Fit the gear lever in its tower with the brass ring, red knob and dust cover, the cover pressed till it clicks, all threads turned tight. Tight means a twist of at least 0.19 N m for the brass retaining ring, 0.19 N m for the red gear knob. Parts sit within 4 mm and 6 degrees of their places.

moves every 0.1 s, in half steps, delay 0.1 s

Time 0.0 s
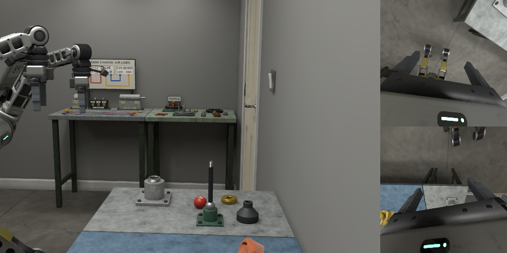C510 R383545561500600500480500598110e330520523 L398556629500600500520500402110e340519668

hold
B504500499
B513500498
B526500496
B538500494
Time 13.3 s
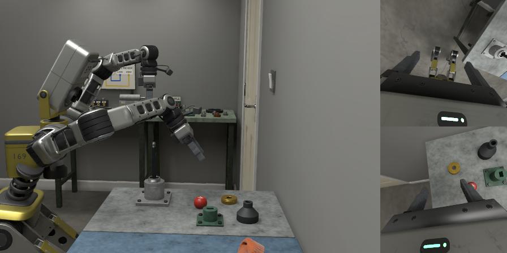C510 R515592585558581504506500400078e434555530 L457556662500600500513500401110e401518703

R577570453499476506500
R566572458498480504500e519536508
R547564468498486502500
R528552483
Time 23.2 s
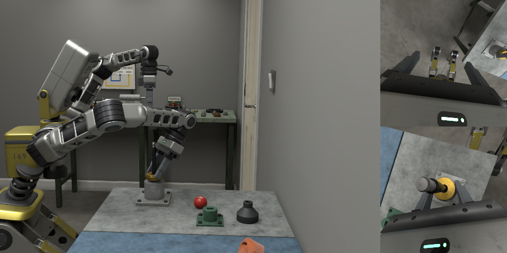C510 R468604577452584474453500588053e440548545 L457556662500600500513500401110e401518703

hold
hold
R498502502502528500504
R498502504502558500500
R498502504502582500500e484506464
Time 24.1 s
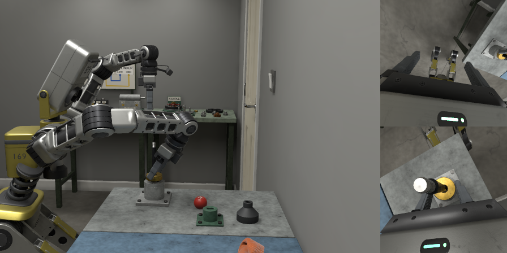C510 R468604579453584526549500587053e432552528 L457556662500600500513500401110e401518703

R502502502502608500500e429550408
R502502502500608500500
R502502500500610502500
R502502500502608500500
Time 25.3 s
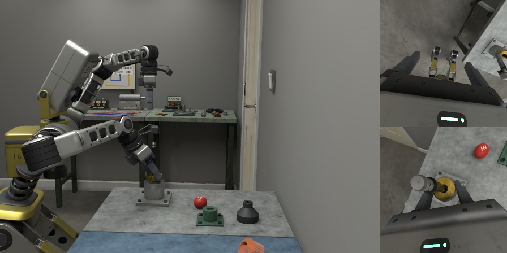C510 R471604578551583521538500407053e406565505 L457556662500600500513500401110e401518703

R496502496498590502500e566446547
R496502496498598504500
R496502496500604502500
R496502496500608500500e574432594
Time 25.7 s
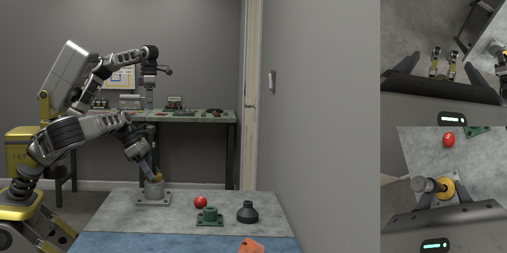C510 R470604578551584482466501406053e421552519 L457556662500600500513500401110e401519703

R496502496498608502500e562436601
R496500496498608502500
R494500497498608500500
R494500497498608500500e538490568
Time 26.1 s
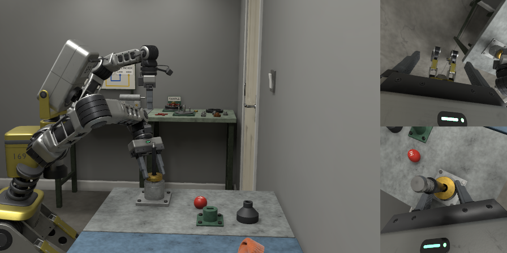C510 R470604577521584450408500461053e433543538 L457556662500600500513500401110e401518703

R494500499498602500500
R494500499498584502500e515490543
R494502499500560502514
R496502498500532500500e502494514
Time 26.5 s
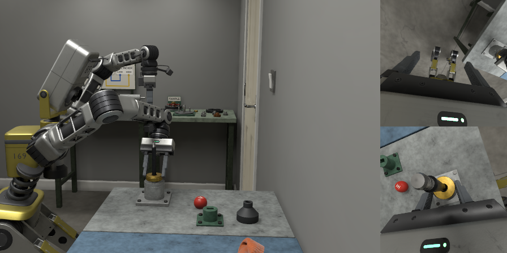C510 R469604577487584447403500524058e437541548 L457556662500600500513500401110e401518703

R498502498500512500500
hold
hold
hold
hold
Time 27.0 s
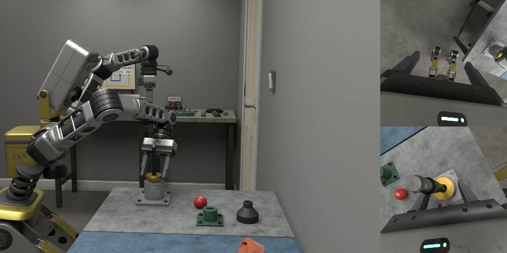C510 R469604577484584448404500530067e437540548 L457556662500600500513500401110e401518703

R500500500500472500500
R502500500500442500500
R504498500500418500500
R504498500500402500500
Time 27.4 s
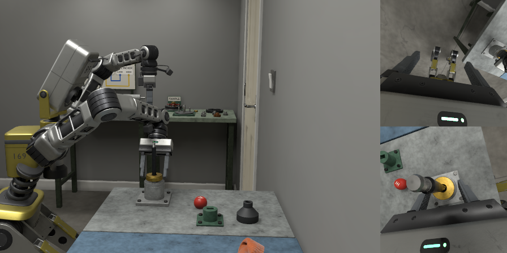C510 R469604577505584446400500491067e435539545 L457556662500600500513500401110e401518703

R502500502500394500500 L500500500
R502500502500392500500e455512425
R504500502500392500500
R502500502500394500500
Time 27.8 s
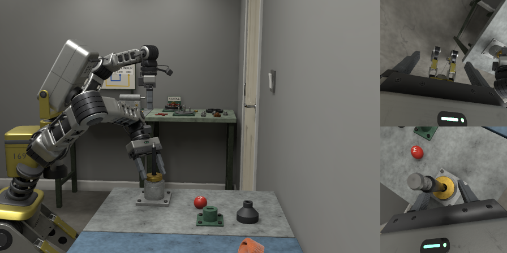C510 R470604577546584472448500415067e425543528 L457556662500600500513500401110e401518703

R500500502500398500500e432564403
R500500504500400500500
R500502504500406500500
R500502502498412500500
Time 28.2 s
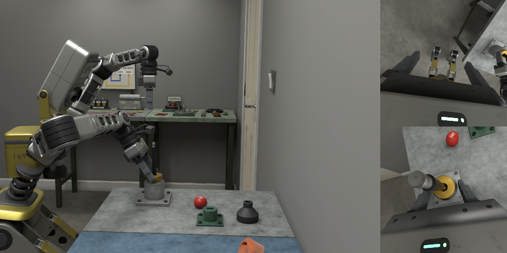C510 R470604578554584506510501401067e410559509 L457556662500600500513500401110e401518703

R500500502498412500500
R500500502500412500500
R498500500500414500500
R498500502500412500500
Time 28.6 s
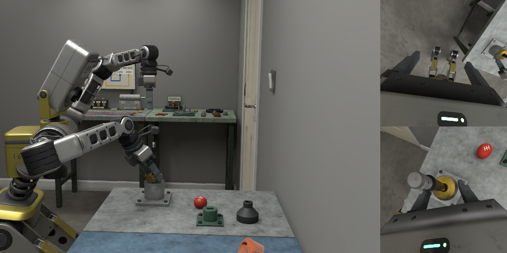C510 R470604578535584541575501434067e403571503 L457556662500600500513500401110e401518703

R498500502500410498500
R498502500498406498500e530476515
R498502500498400498500
R498498502500396498500
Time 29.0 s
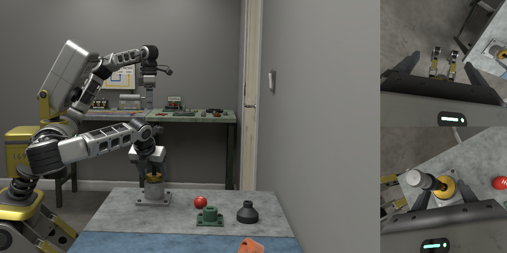C510 R470605578505584554600500491067e409567506 L457556662500600500513500401110e401518703

R496500502500394500500
R496500500500392500500
R496500498500392500500e581476569
R498500498502398500500
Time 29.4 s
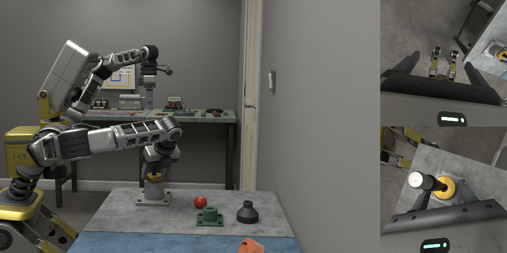C510 R469604578463584540574501567067e427561519 L457556662500600500513500401110e401519703

R500500498502416500500
R500502498500440498481
R500500498500468498500
R500500500500498500500
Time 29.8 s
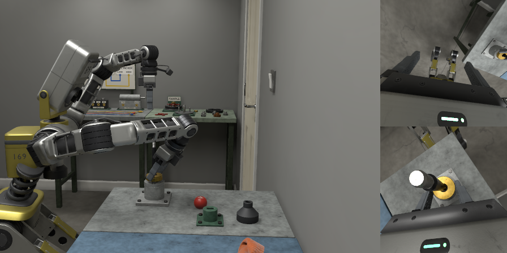C510 R469604578449584520536500593052e436561529 L457556662500600500513500401110e401519703

R500500500500534500500e479496476
R500500502500566500494
R500500502498592500500
R502500502500606500500
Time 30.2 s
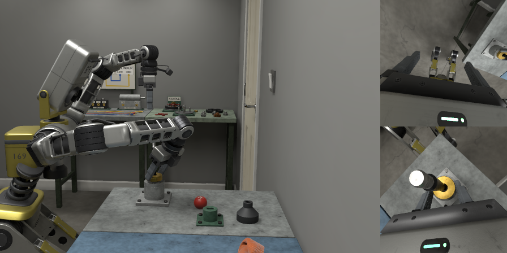C510 R469605579463584540573500568052e427562519 L457556662500600500513500401110e401518703

R502500500500610500500e413518432
R502500500500610502500
R502500500500604502500
R502500500500598502500
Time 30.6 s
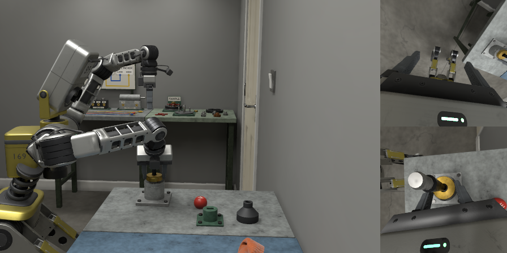C510 R470605579504584554600500492052e410567506 L457556662500600500513500401110e401518703

R502500500500594500500
R502500498502590500500
R502500498502588500500
R502500498500588502500e505476505
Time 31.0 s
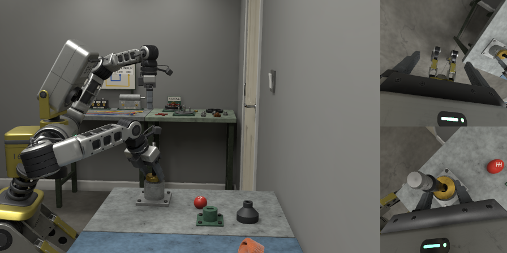C510 R470605579539584539571500430052e403571503 L457556662500600500513500401110e401518703

R500500498500586502500
R500500498500586500500
R500500498500588502500e557444540
R500500496500594502500
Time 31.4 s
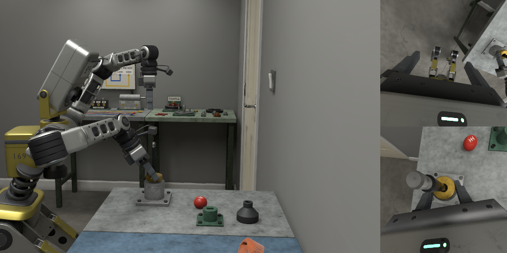C510 R470605578554584507512500401052e411561509 L457556662500600500513500401110e401518703

R500500496500600502500
R500500496500606502500e576424594
R498500496498610500500
R498500496498612500500e558448602
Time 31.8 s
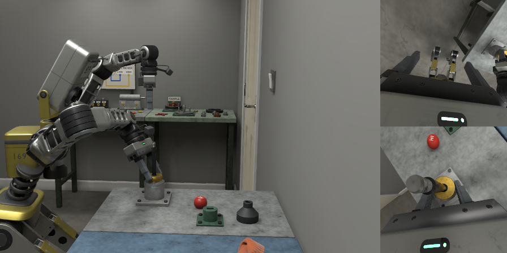C510 R470605577538584462429500429052e427545528 L457556662500600500513500401110e401518703

R498500496498612500500
R496500496498612500500e541486576
R496500498500612500500
R496500498500604500500
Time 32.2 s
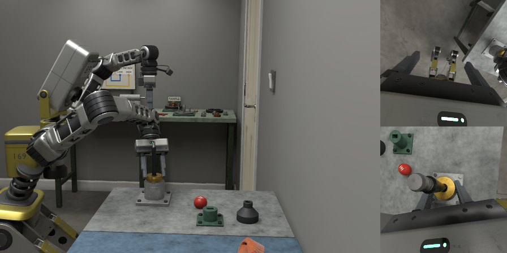C510 R469605577502584446400500497052e436541545 L457556662500600500513500401110e401518703

R496500500500586500500e516504530
R498500500500562500515
R498500500500534500500
R500500500500512500500
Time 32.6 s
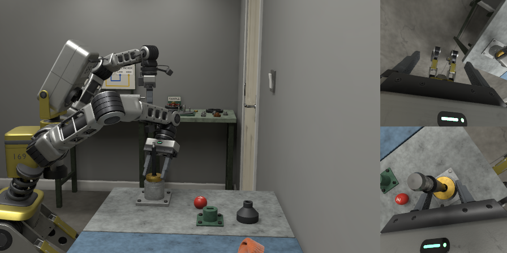C510 R469605577475584452411500546067e439542549 L457556662500600500513500401110e401519703

hold
hold
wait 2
R500500500500472500500
R502500498500442500500
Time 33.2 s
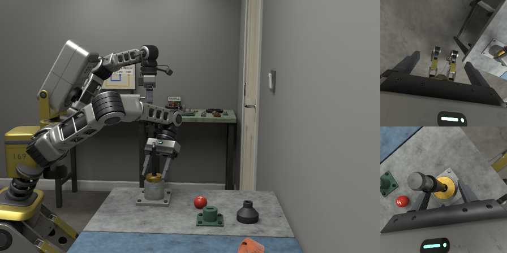C510 R469605577479584450408500538067e438542548 L457556662500600500513500401110e401519703

R502500498500416500500e480482480
R504500500500398500500
R504498502500392500500
R504500502500390500500
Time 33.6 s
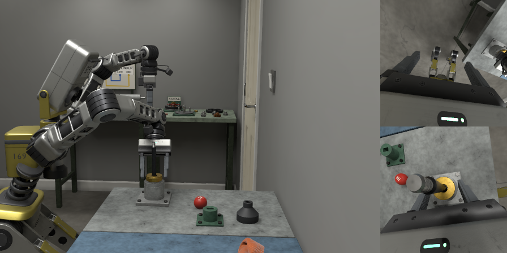C510 R470605577513584447403500477067e433540541 L457556662500600500513500401110e401518703

R502500502500390500500e452516419
R500500502500392500500
R500500502500394500500
R502502502500394500500e428570406
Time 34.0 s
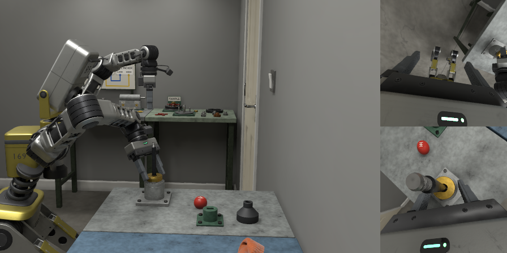C510 R470605577548584474452501412067e421548521 L457556662500600500513500401110e401518703

R502500502498400500500
R500500502498406500500
R498500502500410500500
R498500502500412500500
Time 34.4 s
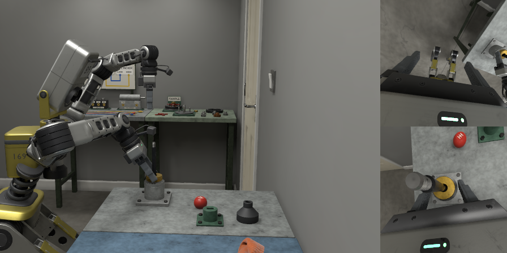C510 R470605578551584518533501406067e406565506 L457556662500600500513500401110e401518703

R500500502498414500500
R500502502498414500500
R498500502500412500500
R496500500500408498500
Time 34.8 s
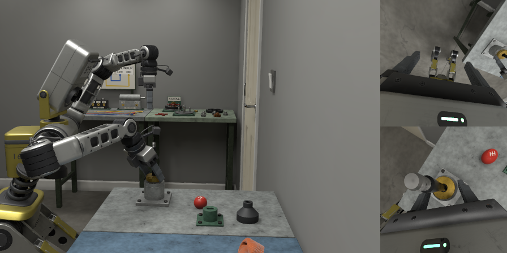C510 R470605578529584546584501446067e403571503 L457556662500600500513500401110e401518703

R496500500500406498500
R496502502500402500500e554468528
R496500502500396500500
R498500500500392498500
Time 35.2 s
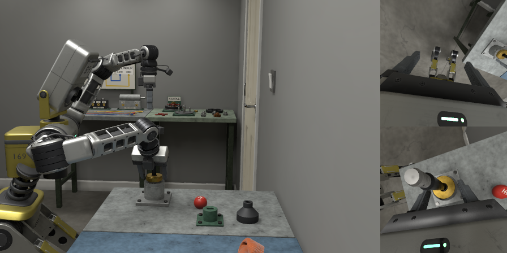C510 R469605579495584554600501507067e415565509 L457556662500600500513500401110e401518703

R498500500500390498500e584474565
R498500498500394498500
R498500498500410500500
R498502498500432500481e544488549
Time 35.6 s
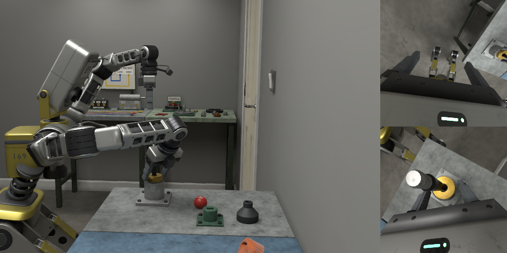C510 R469605578458584535564500577067e432561524 L457556662500600500513500401110e401518703

R498500498500460500500
R500500498500490500500
R500500500500526500500
R500500500500558498500
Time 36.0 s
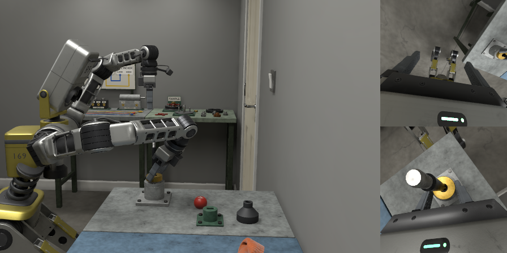C510 R469605578451584525546500589053e433561525 L457556662500600500513500401110e401518703

R502500502500586500494
R502500502500604500500e421514431
R502500500500610500500
R502500500500610502500
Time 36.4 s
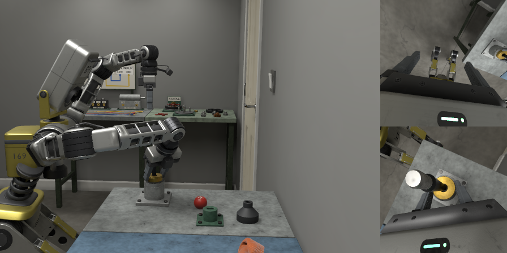C510 R469605579479584550591499540052e418564511 L457556662500600500513500401110e401519703

R502500500500604502500
R502500500500600502500
R502500500502594500500
R502500498502590500500e468508488
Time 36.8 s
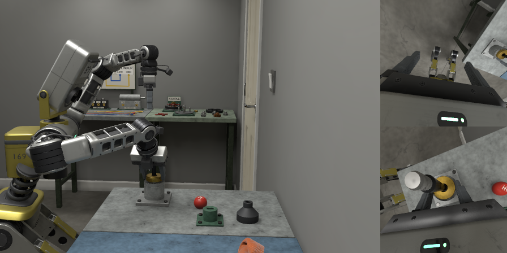C510 R470605579524584548590499456052e404571504 L457556662500600500513500401110e401519703

R502500498500588500500
R502500498500586502500
R502500498502584502500
R502498498500586500500
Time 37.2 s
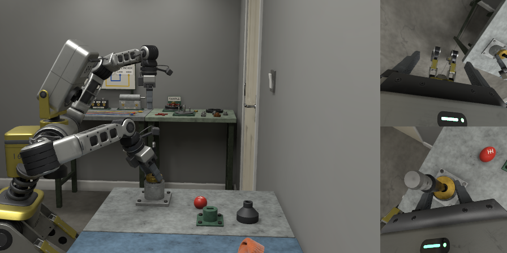C510 R470605578549584524544500410052e405567505 L457556662500600500513500401110e401518703

R502498498500588500500
R500500496502590500500
R500500496502598500500
R500500496500604500500
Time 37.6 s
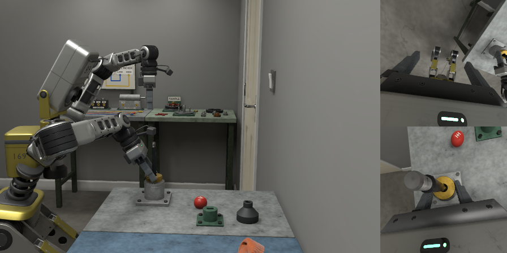C510 R470605578554584492485500401052e419553517 L457556662500600500513500401110e401518703

R500500496500608500500
R498500496500610500500e556448598
R498500496500612500500
R498500496500612500500
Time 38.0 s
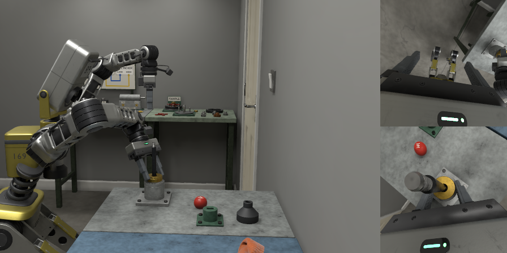C510 R470605577530584455417500444052e432542537 L457556662500600500513500401110e401518703

R498500496500610500500e533498559
R496500498500606500500
R498500498500590500500e514498533
R498498500500566500515
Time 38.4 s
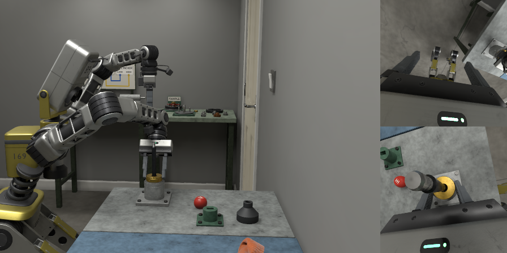C510 R469605577488584447402500522052e438542548 L457556662500600500513500401110e401518703

R498498500500538500500
R500500500500516500500
hold
hold
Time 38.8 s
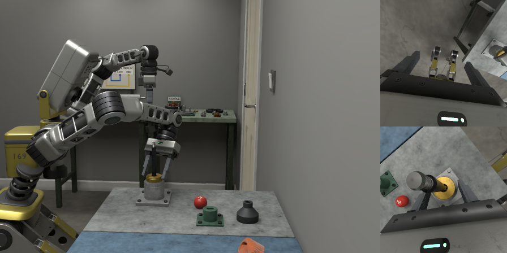C510 R469605577475584452411500546067e439543549 L457556662500600500513500401110e401518703

hold
hold
R500500500500474500500
R502500498500444500500
R502500498500420500500
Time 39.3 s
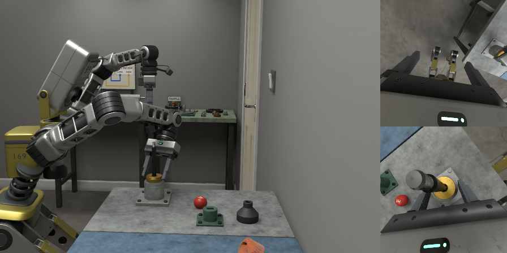C510 R469605577485584447404500527067e438542548 L457556662500600500513500401110e401518703

R502500500500402500500
R504498502502394500500
R504500502500394500500e463500440
R502500502500396500500
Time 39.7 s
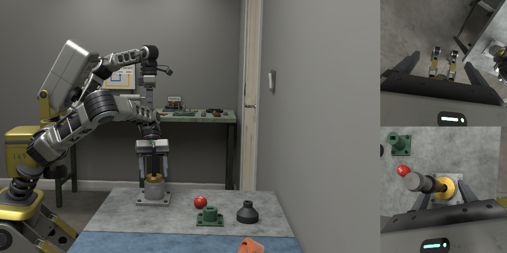C510 R470605577527584453413500451067e431541538 L457556662500600500513500401110e401518703

R502500502500394500500
R502500502500394500500e438546403
R500500502500396500500
R500500504500400500500
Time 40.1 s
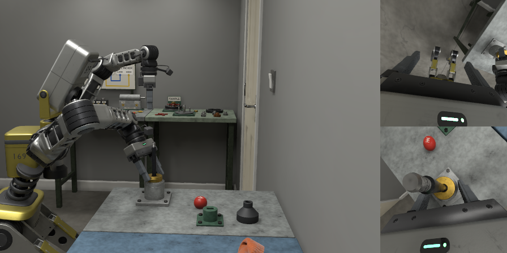C510 R470605578553584487475501403067e418551517 L457556662500600500513500401110e401518703

R500500502498404500500
R500500502498408500500
R500500502500412500500
R498502502500414500500
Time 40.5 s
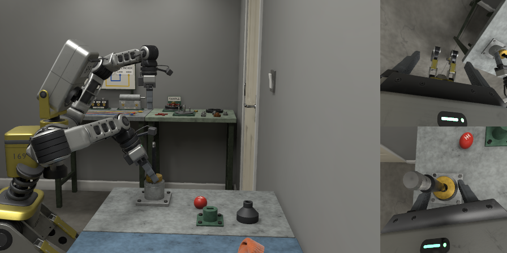C510 R470605578550584520537500407067e405568504 L457556662500600500513500401110e401518703

R498502502498414500500
R498500500500414498500
R498500500500412498500
R498500500500408498500
